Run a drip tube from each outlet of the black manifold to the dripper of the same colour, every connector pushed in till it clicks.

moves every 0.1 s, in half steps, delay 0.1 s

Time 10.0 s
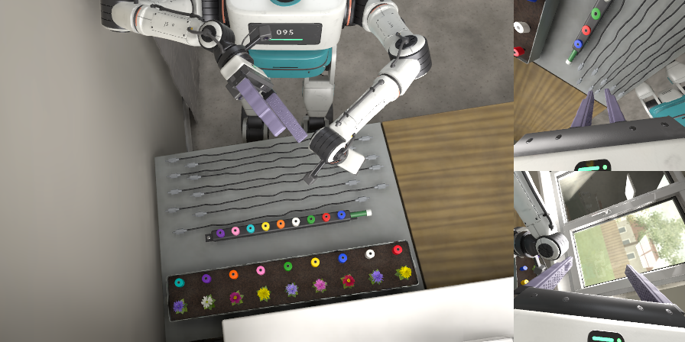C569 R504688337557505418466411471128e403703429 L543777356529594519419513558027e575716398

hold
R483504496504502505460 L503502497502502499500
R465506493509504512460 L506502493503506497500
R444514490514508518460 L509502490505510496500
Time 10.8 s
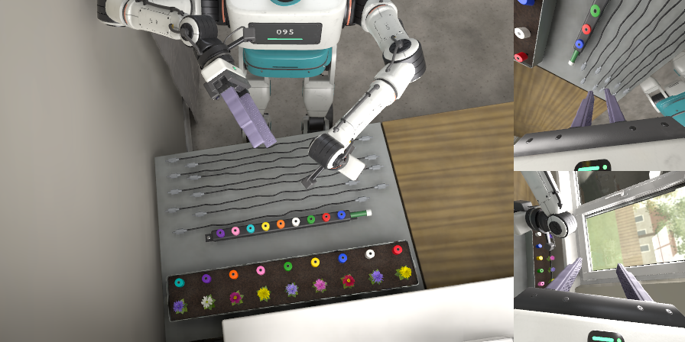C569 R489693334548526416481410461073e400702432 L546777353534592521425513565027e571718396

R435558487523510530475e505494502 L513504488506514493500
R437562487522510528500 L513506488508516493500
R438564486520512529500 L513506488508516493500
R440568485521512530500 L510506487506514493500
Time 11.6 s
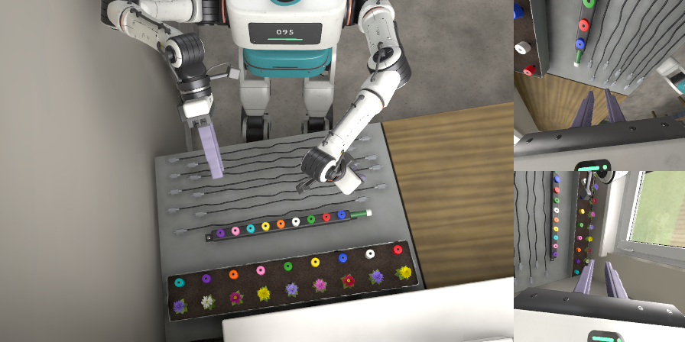C569 R462721328515567427509426434027e404702429 L551780348548585521443512581027e563722394

R445576487520512529500e525498481 L512512491506514493500
R448576488520510529500e525504477 L512514491507514495500
R448578488522510528500e526508473 L509516490509516494500
R450580488521510526500e529512469 L509518490508516493500
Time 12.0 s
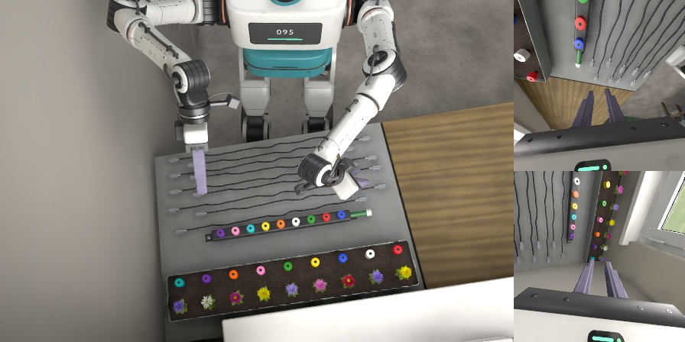C569 R450737326494578438518439422027e408703424 L553783346553582520452510587027e561724393

R450580488519510527500e530516467 L510518492506514493500
R451582490519510527500e531520464 L510520492506514493500
R453584491519510527500e534524461 L510524492506514493500
R454584488519510527500e538530459 L510528492506514493500
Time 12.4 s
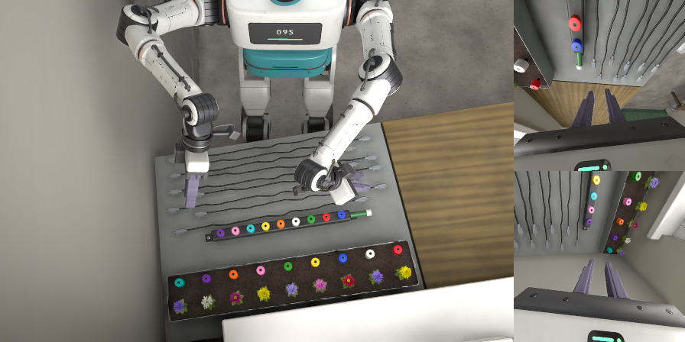C569 R439755323474584452522457413027e415706417 L555787344560578518463507593027e559727393

R455584490519510527500e539536458 L510530492507514495500
R457586489517510527500e533550454 L509534494507514495500
R460588490517510526500e533562452 L507538495506514493500
R462590491519508525500e533572454 L506542493506512493500
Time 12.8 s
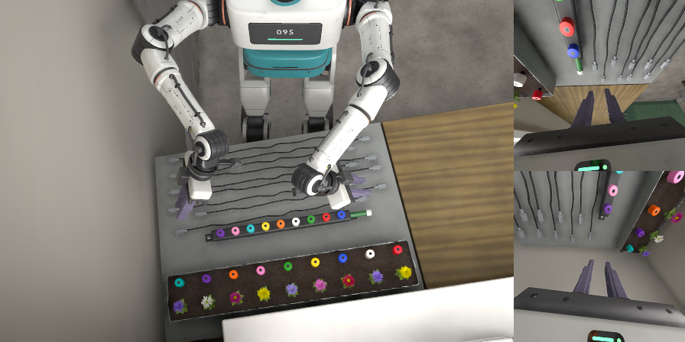C569 R429774321454582467523475406027e423715408 L557793342565575515473504596027e558731391

R462590491519508525500e539580457 L507544495505510496500
R467592492516508524500e545582461 L505544496503510497500
R474590493515508522500e549592467 L504546499503508497500
R479582496511506517500 L502540499
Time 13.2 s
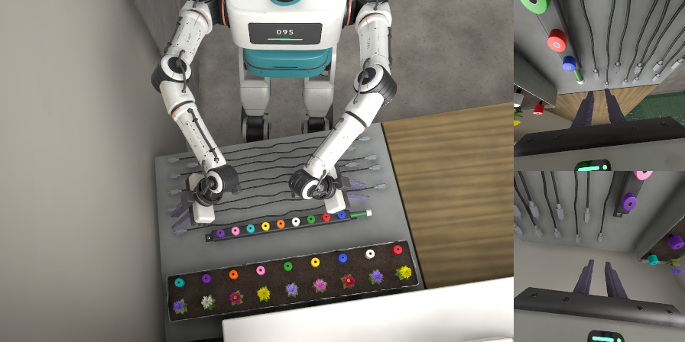C569 R421794319438576481519492402027e431731398 L559803341569571512482501598027e557736390

R486572497507504512500 L500534500
R492548497 L500522500500500500500
R497532499501500502500 L500514500
R499514498
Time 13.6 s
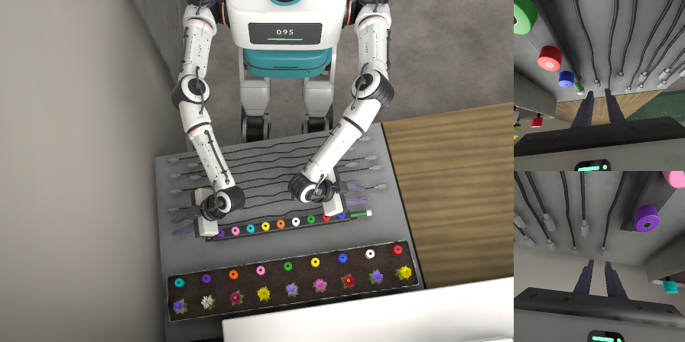C569 R418809318430571489516500401027e439746395 L559810341570571512483500599027e557740389

hold
hold
hold
R502506499500500500493 L502508499500500500493
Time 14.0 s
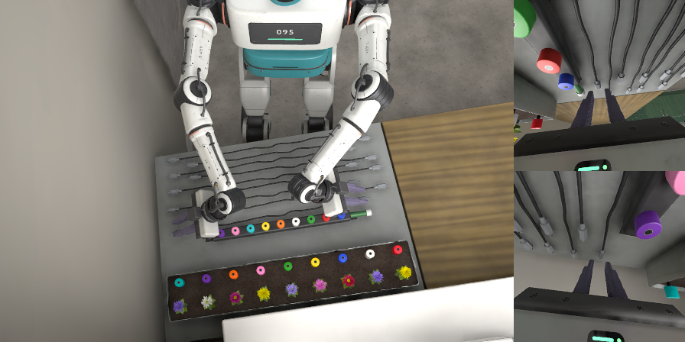C569 R418811318430570489516500401027e440748395 L559811341570571512483500599027e557740389

R506514498 L506516498
R507524497 L506526500
R506528498 L504528500
R504524499 L500524500
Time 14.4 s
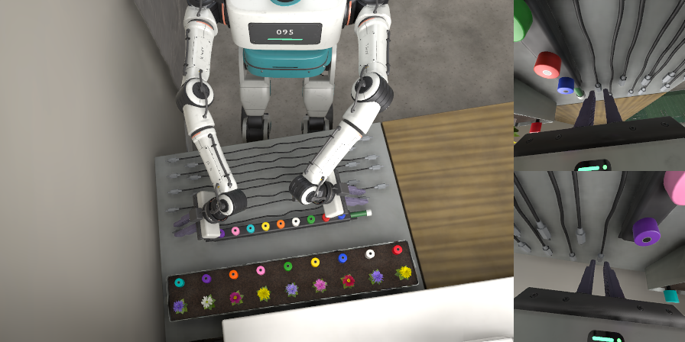C569 R419814318430571489516500401020e441750395 L560814341570571512483500599020e557742389

R502516499 L500516500
hold
R500502500
R500502500
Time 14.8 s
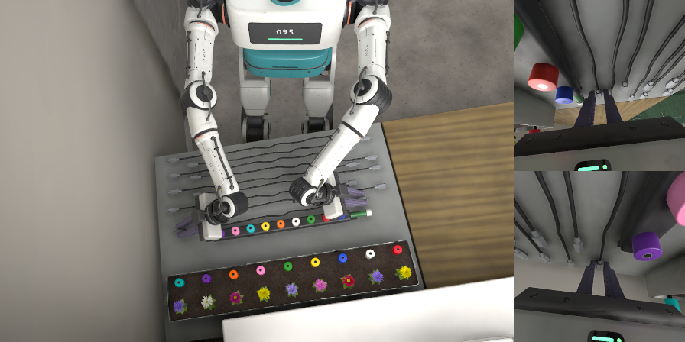C569 R419817318430570488516500401020e443753394 L560817341570570512483500599020e556744389

hold
R500502500500500500480 L500504500501500502480
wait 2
L500504500500500500500
hold
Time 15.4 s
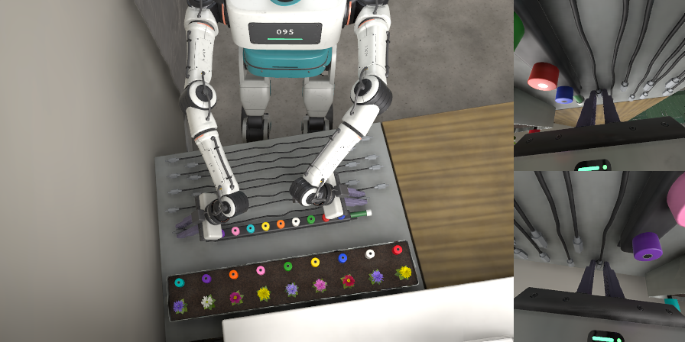C569 R419817318430570488516500401015e443753394 L560817341570571512483500599014e557744389

hold
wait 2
R501488497498504494500 L499490498497498503500
R504472499494508490500 L499474496495496509500
R511450500490512485500 L494450491489492515500e525454503
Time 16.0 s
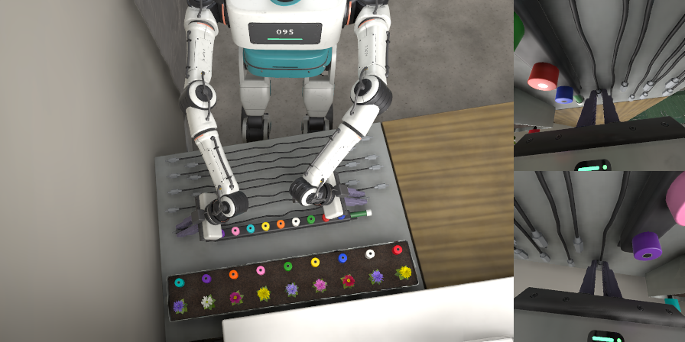C569 R419817317431571489515499401014e442752394 L560817341569571512483501598014e557744389

R521440498485518478500 L490438485487488520500e528446510
R529444497483520474500 L485436478484486524500
R534452499483520474500 L481440475484486524500
R537458500484520476500 L478446472483488522500
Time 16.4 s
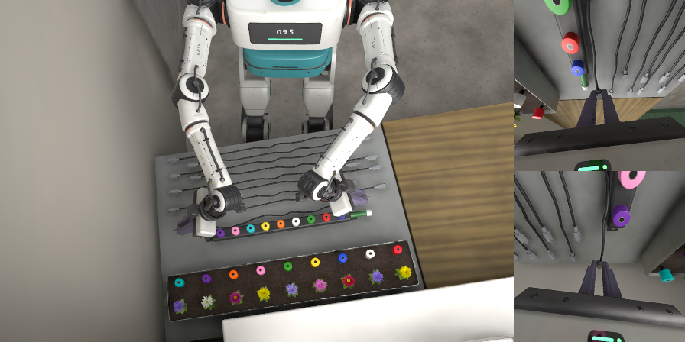C569 R423805317441580489502488401014e438744395 L558805338558581509474507596014e563734390

R537462500483522474500 L476450471483488522500
R540466499483522474500 L475454469484486524500
R542468498483520474500 L476456467482486524500
R542472498483520474500 L476460467482488524500
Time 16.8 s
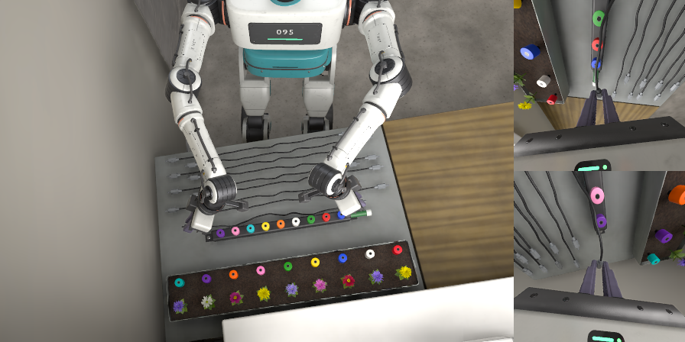C569 R432797317455588486483476404014e435737396 L553793332542591503463514592014e566728392

R542474498483520474500 L473462465482488524500
R543478500483520474500 L473464465482486524500
R545480499483520474500 L473468465483486522500e505486507
R546482501485520474500 L473470465483488522500e507486508
